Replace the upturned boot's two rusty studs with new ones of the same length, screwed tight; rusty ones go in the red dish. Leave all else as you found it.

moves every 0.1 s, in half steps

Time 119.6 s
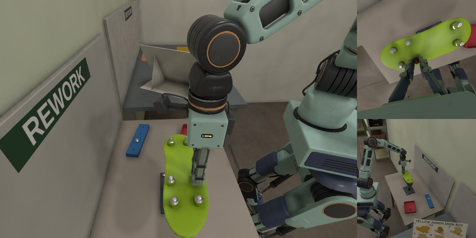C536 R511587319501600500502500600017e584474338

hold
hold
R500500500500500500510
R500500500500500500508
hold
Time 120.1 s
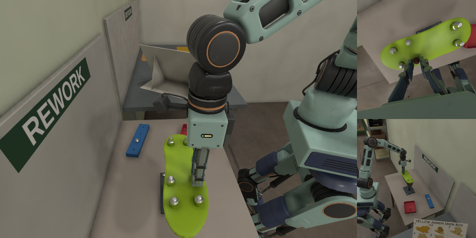C536 R511587319501600500502500600026e584474338

hold
R501498501500518500500
R500496500500560500500
R500496500500596500500e512510475
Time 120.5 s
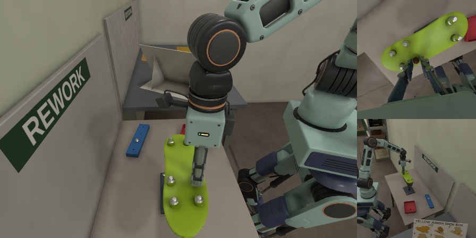C536 R511586319501600500523500597025e585474337

R500498497500608500500
R500500497500608500500e513514466
R500500500500608500500
R500502500500608500500e511518464
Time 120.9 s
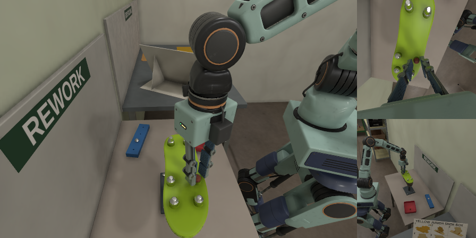C536 R511586319501600500587499549025e588477330

R500502500500610500500
R500502500501610499500e513524463
R500500500500610500500
R500500500500610500500e511528461
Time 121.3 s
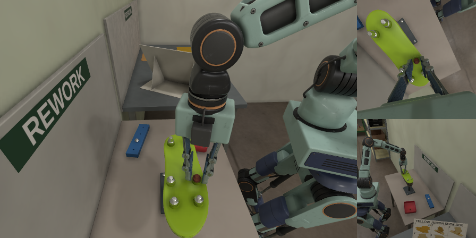C536 R511586319501600500595499467025e591482322

R501500501500608500500
R500502500500608500500e510532460
R500502500499610499500
R500502500500610500500e506538462
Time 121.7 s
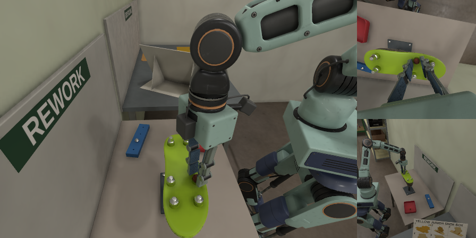C536 R511586319501600499540499408025e593488314

R500500500500610500500
R500500500500610500500e506538464
R500502500500608500500
R500502500500608500500e502540469
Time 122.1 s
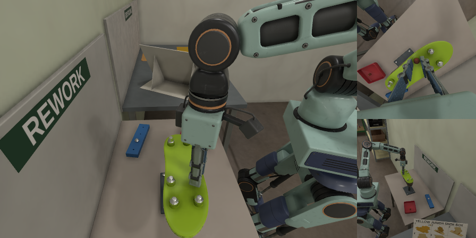C536 R511586319501600499468500405025e595496306

R500502500499608499500
R500502500500610500500e499540475
R500500500500608500500
R501500499500608500500e499540477
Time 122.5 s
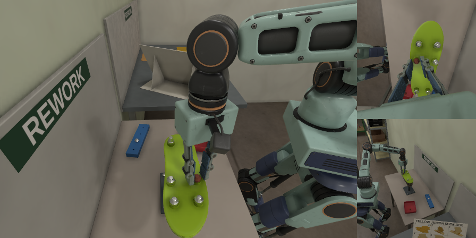C536 R511587319501600499405500470025e595505300

R499500501500610500500
R499502501500610500500e496540480
R500502500500610500500
R500502500500610500500e497536486
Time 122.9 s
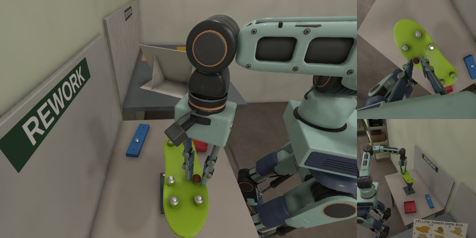C536 R511587319500600499413501550025e595513296

R500500500500610500500
R500500500500592500500e495528490
R500500500500550500500
hold
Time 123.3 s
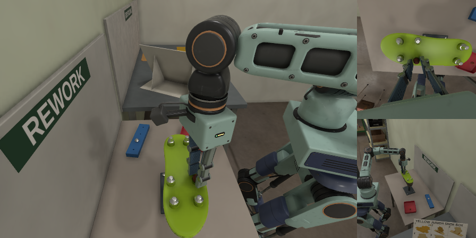C536 R511587319500600500460500592025e594519294

hold
R500500500499498499487
hold
R500500500500500500500
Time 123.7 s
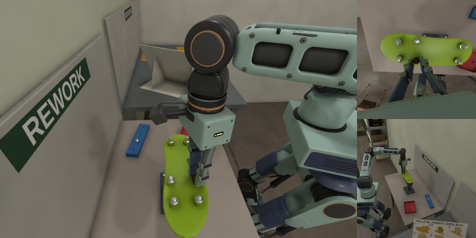C536 R511587319501600499460501592018e594519294

hold
hold
R500500500500500500493
R500500500500482500504
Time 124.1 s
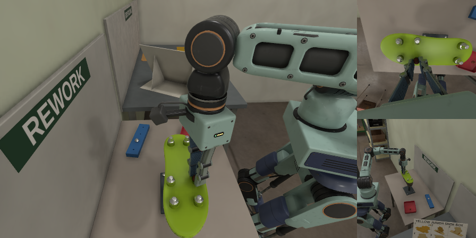C536 R511587319501600499461501592017e594519294

R500500500500440500500e503484506
R500500500500406500500
R500500500500394500500e505468513
R500500500500390500500
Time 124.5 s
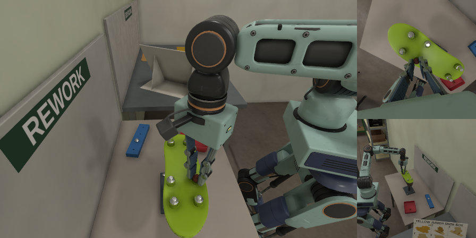C536 R511587319501600500415501553017e595514296

R500500500500388500500e502466515
R500500500499392499500
R500500500500390500500e501464520
R500500500499390501500
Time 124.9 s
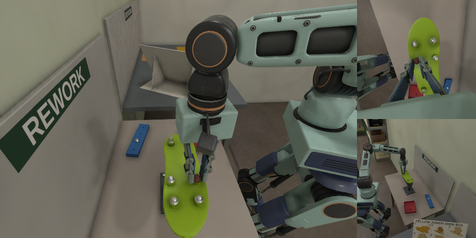C536 R511587319501600500404501471017e595506300

R500500500499392499500e498464523
R500500500499390499500
R500500500500390500500e498462526
R500500500500392500500
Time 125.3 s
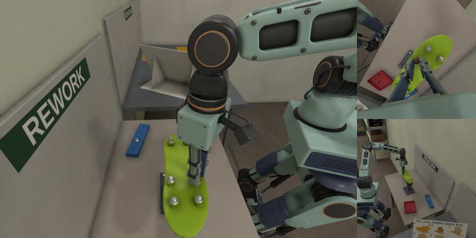C536 R511587319501600499447500415017e595497306

R500500500500390500500e493464531
R500500500499390499500
R500500500500390500500e491466536
R500500500500392500500
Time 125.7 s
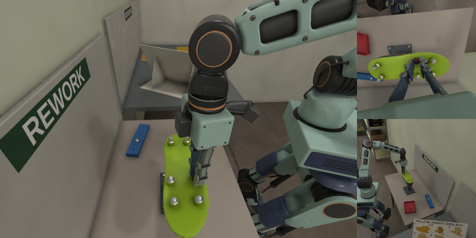C536 R511587319501600500537499407017e593489313

R500500500500390500500e489468536
R500500500499392499500
R500500500500390500500e489472536
R500500500500390500500
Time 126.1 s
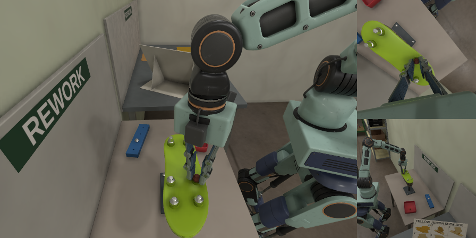C536 R511587319501600500594499466017e591482321

R500500500500392500500e487478534
R500500500500390500500
R500498500500390500500e487480534
R500498500500390500500
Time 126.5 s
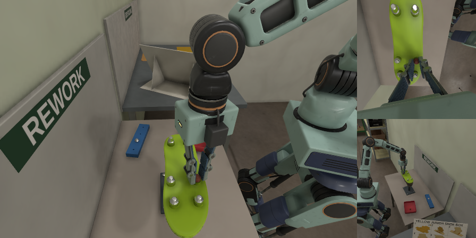C536 R511587319501600500593499537017e588477329

R500496500500390500500e489484533
R500494500500390500500
R500494500500390500500
R500492500500408500500
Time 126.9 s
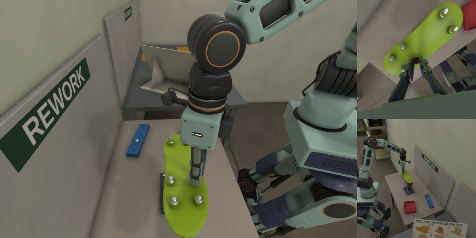C536 R511587319501600500534499594017e585474337

R500492500500452500500
hold
hold
R501500501500500500500
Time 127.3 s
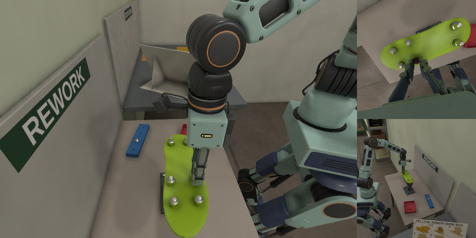C536 R511587319501600500503500600017e584473339

hold
hold
hold
R500500500500500500510
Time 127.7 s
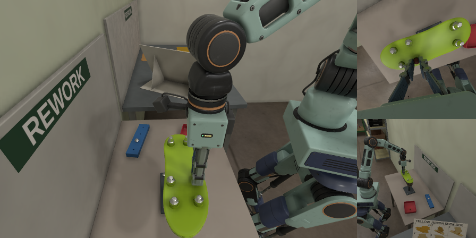C536 R511587319501600500503500600017e584473339

R500500500500500500508
hold
hold
hold
R501498501500530500500
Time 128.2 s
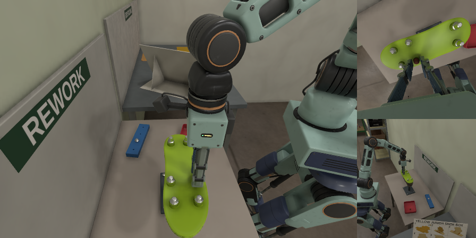C536 R511587319501600500503500600026e584473339

R500494500500574500500
R501496499500602500500e513510474
R500500500500608500500
R500500500500608500500e511514467
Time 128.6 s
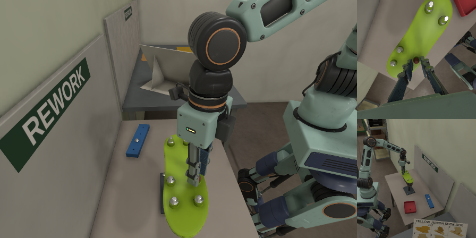C536 R511586319501600500565500576026e586475334

R499500501500610500500
R499500499500608500500e511518464
R500502500500608500500
R501502499500608500500e513522463
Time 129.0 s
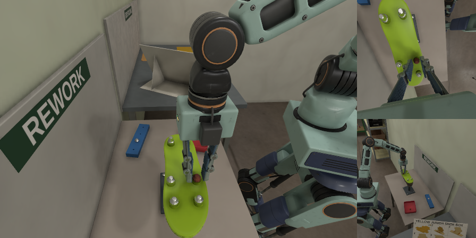C536 R511586319501600499600499503026e589479327

R500500500501610499500
R500500500501610499500e511528461
R500502500500610500500
R500502500500608500500e511530461
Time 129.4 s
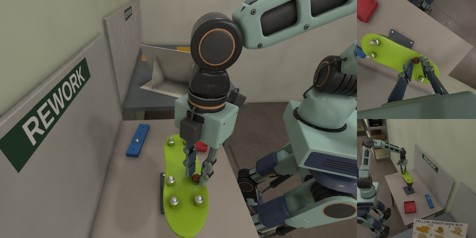C536 R511586319501600500569499428026e592484319

R500500500500608500500
R500502500500608500500e508534461
R501502501500610500500
R500502500500608500500e504538466
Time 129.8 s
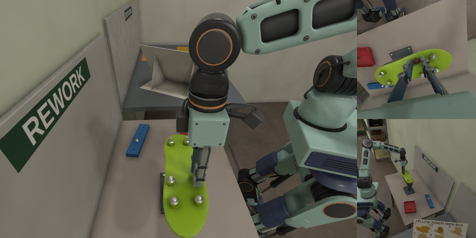C536 R511586319501600500492500400026e594492310

R500500500500608500500
R500500500500608500500e503540470
R500502500500610500500
R500502500500610500500e500540473
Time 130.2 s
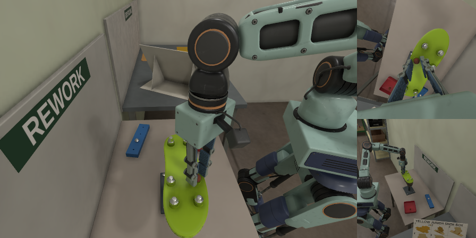C536 R511586319501600499421500438026e595500304

R499500501500610500500
R499500501500608500500e498540476
R500502500500610500500
R501502499500610500500e499538480
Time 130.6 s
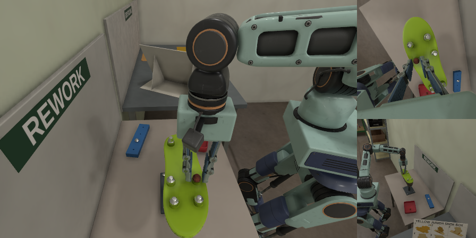C536 R511586319501600499400501506026e595509298

R501502501500610500500
R499502501500610500500e495536485
R499500501500610500500
R500500500500578500500
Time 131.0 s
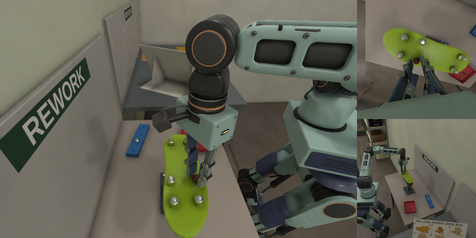C536 R511586319500600500447501585026e594516295

R500500500500534500500e498512496
hold
R500500500500500500487
hold
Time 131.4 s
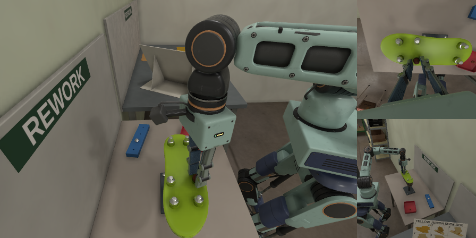C536 R511586319501600500461501592025e594518294

hold
hold
hold
R500500500500500500493
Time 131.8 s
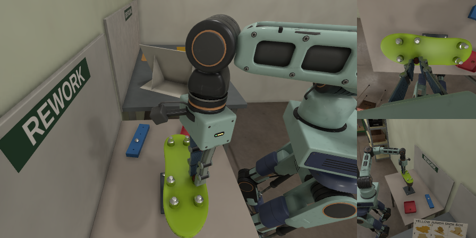C536 R511586319501600499461501592018e594518294

R500500500500500500504
R500500500500470500500
R500500500500426500500e502480507
R500500500500398500500
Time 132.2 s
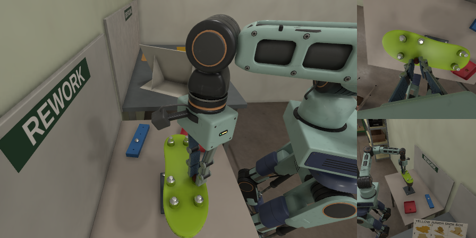C536 R511586319500600499438501578017e594516295

R500500500500392500500e502466515
R500500500499392499500
R500500500500390500500e501466517
R500500500500390500500
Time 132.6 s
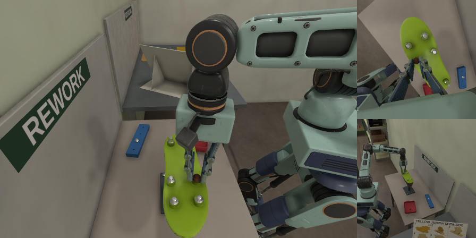C536 R511586319501600499402501517017e595508299

R500500500500392500500e499464521
R500500500499390499500
R500500500500390500500e498462526
R500500500500390500500
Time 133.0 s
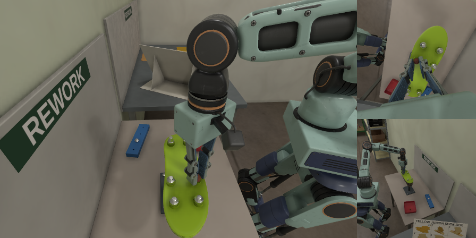C536 R511586319501600499428500430017e595499304

R500500500500392500500e495464528
R500500500500390500500
R500500500500392500500e494466533
R500500500500390500500
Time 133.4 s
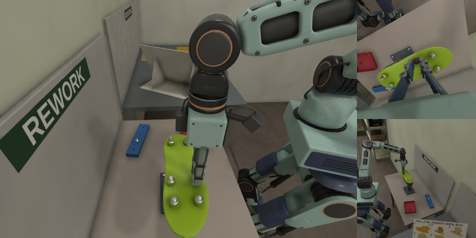C536 R511586319501600500503500400017e594491311

R500500500500390500500e490466534
R500500500500390500500
R500500500500390500500e490470537
R500500500500390500500
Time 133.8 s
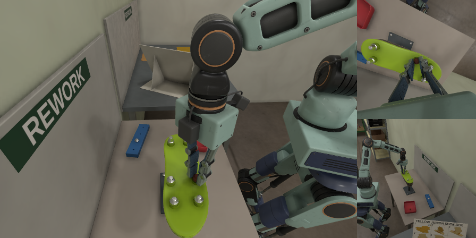C536 R511586319501600500576499435017e592484319

R500500500500390500500e487474537
R500500500499392499500
R500500500500390500500e489478536
R500500500499392501500
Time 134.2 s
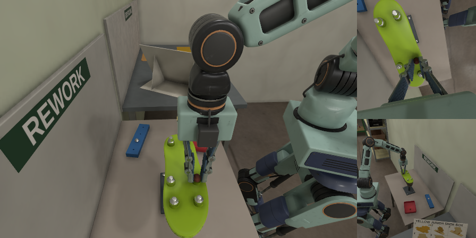C536 R511586319501600500599499513017e589479327

R500498500500390500500e489482533
R500498500499390499500
R500496500499392499500e490486532
R500494500500390500500
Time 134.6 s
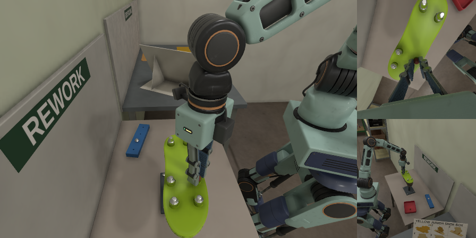C536 R511586319501600500557499582017e586475334

R500494500500390500500
R500492500499422499500e494490521
R500492500499464499500e499496507
hold
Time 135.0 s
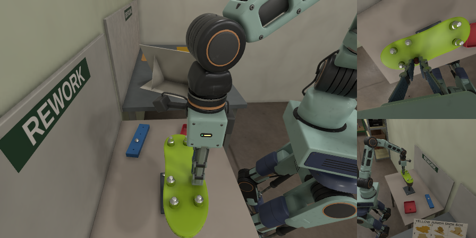C536 R511586319502600500504500600017e584474339

hold
R501500501500500500500
hold
hold
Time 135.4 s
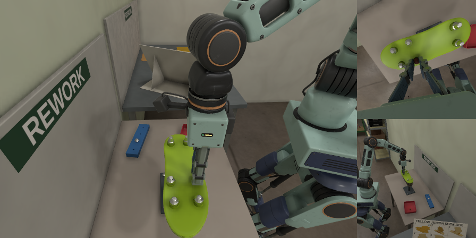C536 R511586319501600500502500600017e584473339

hold
R501500501500500500510
R501500501500500500508
hold
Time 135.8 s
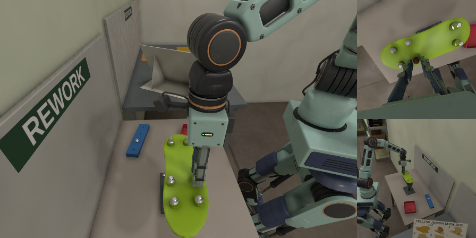C536 R511586319501600500502500600026e584473339

hold
R500500500500506500500
R499496499500542500500
R499494499500584500500
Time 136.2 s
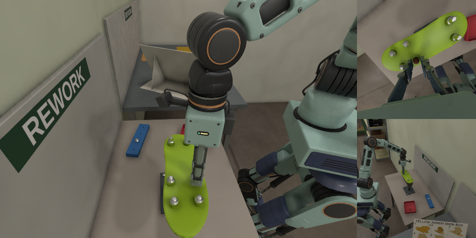C536 R511586319501600500524500597026e585473338

R500496500500606500500e514510470
R500500500500610500500
R501502499500608500500
R500502500500610500500e513518466
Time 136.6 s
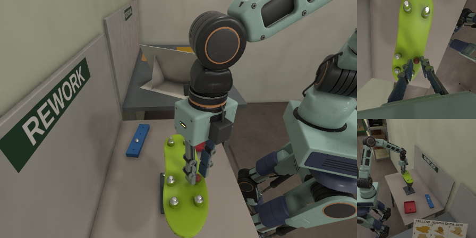C536 R511586319501600500583500556026e587476332

R500500500500610500500
R500500497501610499500e511522461
R500500500501610499500
R500502500500610500500e511526461
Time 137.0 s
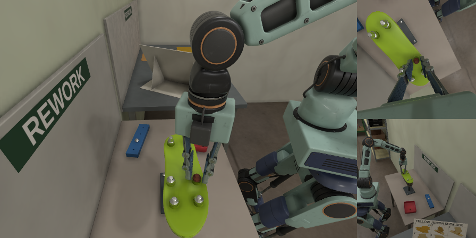C536 R511586319501600500594499465026e590480324

R500502500500608500500
R500502500500608500500e510530460
R499500501500610500500
R500500500500610500500e508534461
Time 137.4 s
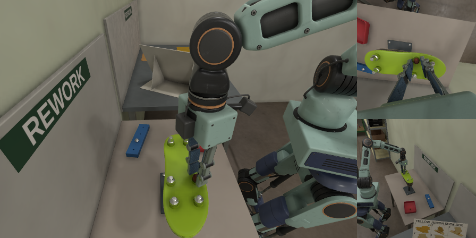C536 R511586319501600500537499407026e593486316

R500500500500610500500
R501502499500606500500e507536466
R501502501500610500500
R500502500500610500500e504540466
